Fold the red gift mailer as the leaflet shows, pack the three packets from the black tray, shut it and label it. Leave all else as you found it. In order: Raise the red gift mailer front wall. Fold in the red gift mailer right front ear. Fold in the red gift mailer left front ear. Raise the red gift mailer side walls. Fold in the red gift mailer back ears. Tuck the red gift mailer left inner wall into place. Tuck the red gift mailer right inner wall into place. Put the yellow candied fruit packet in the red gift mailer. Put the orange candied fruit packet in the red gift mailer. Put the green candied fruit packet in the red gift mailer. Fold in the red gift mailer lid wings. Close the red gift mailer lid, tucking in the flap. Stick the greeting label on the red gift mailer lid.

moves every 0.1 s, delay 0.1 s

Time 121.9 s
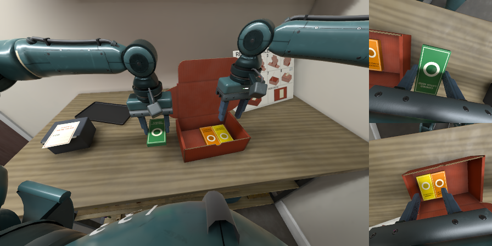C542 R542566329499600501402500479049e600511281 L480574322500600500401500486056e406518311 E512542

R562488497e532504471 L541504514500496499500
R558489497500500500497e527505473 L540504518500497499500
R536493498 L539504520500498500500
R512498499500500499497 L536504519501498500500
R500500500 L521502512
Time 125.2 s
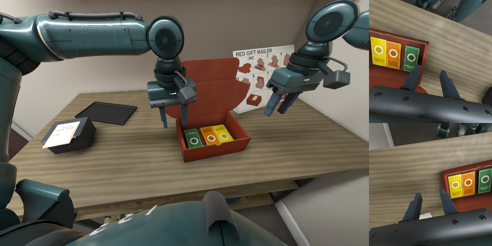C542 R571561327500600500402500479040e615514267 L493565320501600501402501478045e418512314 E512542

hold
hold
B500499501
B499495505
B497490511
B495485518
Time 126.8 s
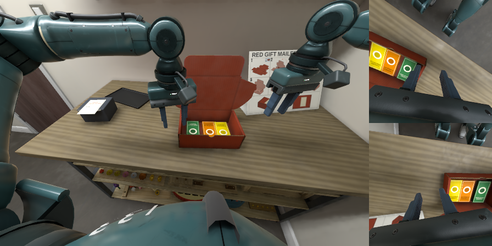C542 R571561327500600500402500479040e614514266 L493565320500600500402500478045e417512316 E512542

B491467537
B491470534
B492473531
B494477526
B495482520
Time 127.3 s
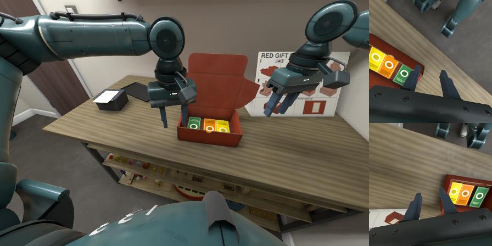C542 R571561327500600500402500479040e615514267 L493565320500600501402500478045e418512314 E512542

B496487515
B498492509
hold
hold
hold
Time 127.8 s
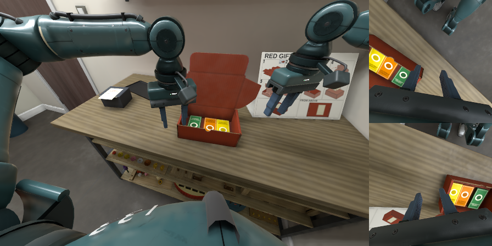C542 R571561327500600500402500479040e615514267 L493565320500600500402500478045e418512314 E512542

hold
hold
R501490513502484502500 L494492522505518495500
R501480527504468504500 L487485544509536491500
R500476533505462505500 L483482553510542489500
R501478534505462505500e486499515 L484482553511543489497e475516492
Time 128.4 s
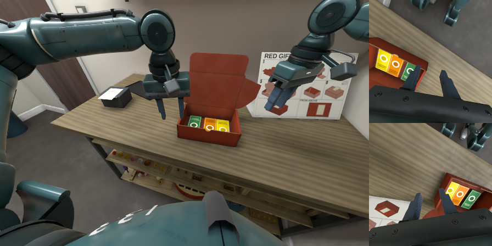C542 R571556333497600503410498457040e614514269 L490562329508600506400508504045e412515313 E512542

R503481536506462505500e481499519 L485482553512543489500e481514494
R502484539506463505500e476501523 L485483551512542489500e488514497
R501492539505467504500e472503526 L488486543510537491500e497512500
R502497537504472504500 L492489535509532492500e502510504
R502499534504476503500 L495492531509530493500e508507507
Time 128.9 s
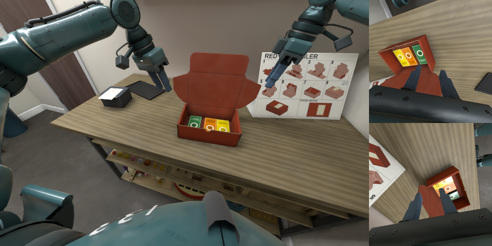C542 R572548352484599504457497410040e602514281 L482553356534594508434518573042e404523311 E512542

R501500522503485501500 L499494534510534492500
R500500508502494500500 L502495536511539490500
L504498533510538490500
R501500500 L505499529509533491500
L506500524508528493500
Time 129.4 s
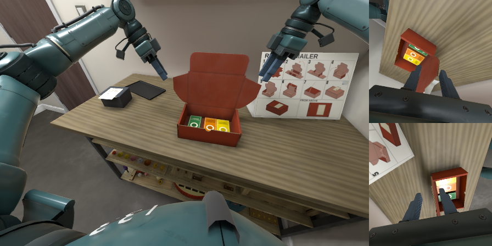C542 R573547362479598504479499402040e591515288 L481550374551586495494509599042e415528318 E512542

L504500514506517496500
hold
hold
hold
R498511501499500500495 L507511499500500500495
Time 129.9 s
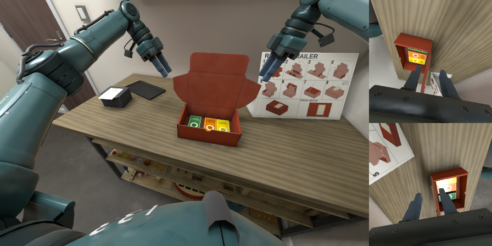C542 R573547362480598504479500402040e591515288 L483550381555583488521501598042e426528321 E512542

R496522501 L514521497
R495525501500500500495 L516525497500500500495e497510501
R496521501501500500495 L514521497
R497513500 L509513497500500500495
R498507500500500500495 L504506499
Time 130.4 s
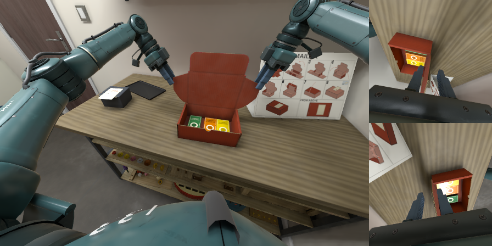C542 R571557362480598504479500402030e595521288 L489560379555583488521501598028e425533322 E512542

L501502500500500500495
R500500500500500500495
L500500500500500500495
R500500500500500500495
L500500500500500500495
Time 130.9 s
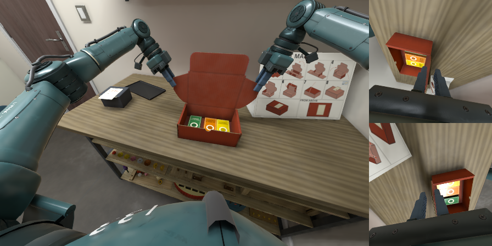C542 R571558362480598504479499402020e595521288 L490561379555583488521501598017e425533322 E512542

R500500500500500500495
L500500500500500500496
R500500500500500500497
L500500500500500500497
R500500500500500500497
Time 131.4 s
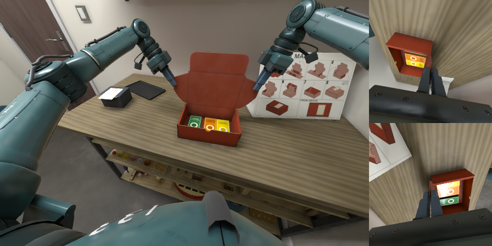C542 R571558362480598504479499402004e595521288 L490561379555583488521501598006e425533322 E512542

hold
R500500501
R500500501500501500504
R500500501500501500506 L500500500
R500500498500505500500 L500500498500495500500
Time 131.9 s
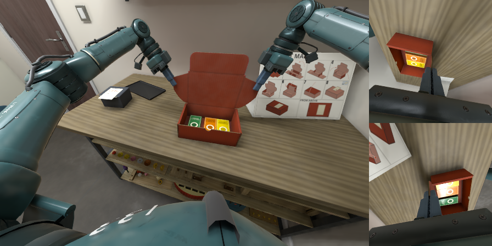C542 R571558362480598503479499402002e595521288 L490560379555583487521501598002e425533322 E512542

R499500495500512500500 L499500494500487500500
R496500490500523500500e519495486 L499500489500477501500
R493500487500533500500 L500500484500468501500
R490500485499538501500 L503500481500462501500
R488500486499540501500 L506500480499459501500e475488485
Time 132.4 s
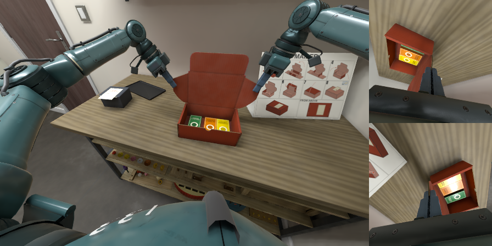C542 R569558358483598510449500414002e602519283 L490561375556583506489500599002e412534317 E512542

R486500488499542501500 L509500481499459501500e487483490
R484500491499542501500 L512501483499459501500e502481498
R483500493499541501500 L514501485499459501500
R482501496499543501500e487486504 L517501487498458501500
R479501499499548501500e479484508 L520501489498455501500
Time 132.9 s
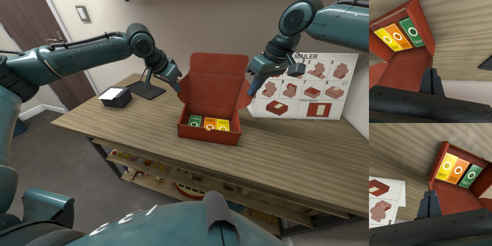C542 R562558353495598520404501473002e604515279 L495560366536583543423500564002e407526313 E512542

R480503499502546501500e481486507 L518503490501458500500
R487507492511527500500 L509508488510475497500
R494513484520509497500 L500514485519492496500
R497519479526501495500 L495520483525499495500
R498523479529501495512 L495524484528500494500
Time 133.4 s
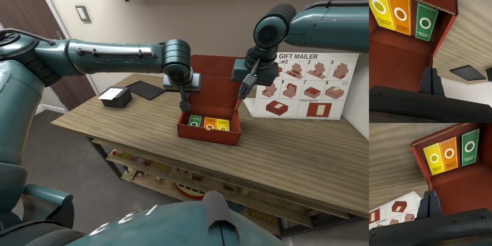C542 R553561348512591540405499531002e604508275 L501564358511568572401501514002e419522318 E512542

R499527481530501495500 L496526486529499494500
R497527483528499495514 L497526489528500495500e515529509
R496521483524498494500e499513508 L497524493525502497500e514526509
R501510481517494493504e502506502 L497519496520504499500e509521504
R511494477504485489500e520492475 L498510498510503500500
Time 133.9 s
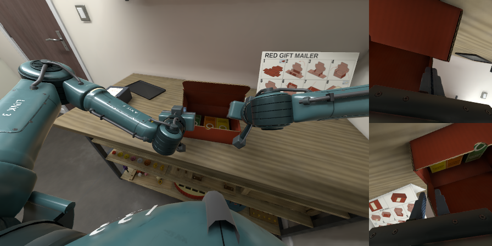C542 R552572339519560577404495528022e607511274 L499575352517523596402503517002e423534321 E512542

R521485475493478485507e533485449 L500503499
R524482485487475484500e531483441
R523484496485475485500e521483447
R519482503484475486510e509482460
R511476506484475485500
